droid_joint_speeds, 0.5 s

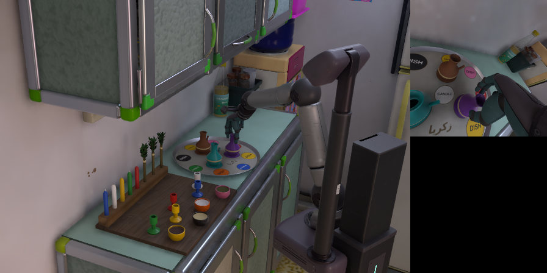R joints -4 24 -12 90 0 30 10, 634 -59 83, 1 1 -100, 96 -26 0, 46, tips 15 16 124, 24 77 126, 6 76 126, -10 41 63, -22 40 56. Torso joints 549. Base. Camera -867 1236 976, 72 -55 -41, -60 -80 3

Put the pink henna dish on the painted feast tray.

[-0.05, -0.11, -0.02, -0.06, -0.04, 0.17, 0.04, 0.52, 0.000, 0.000, 0.000, 0.000, 0.000, 0.000, 0.000, 0.000, 0.000, 0.001, -0.001, 0.006, -0.001, -0.001, 0.003, 0.000, 0.000, 0.000, 0.000]
